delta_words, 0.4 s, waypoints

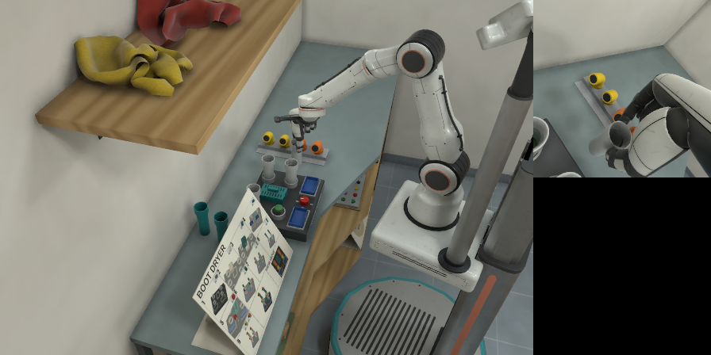R 96 1114 1419, 1 100 1, -11 -1 99, 24, tips 21 35 176, 22 99 177, 9 62 92, -14 58 82, -31 58 74. Base. Camera 1283, -1 67 74, 100 2 0

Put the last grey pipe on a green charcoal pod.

R left 21 up 92 near 38 tipaway 0 close 14t502516496i502484496m500502497r499502498l500500499 B500500500
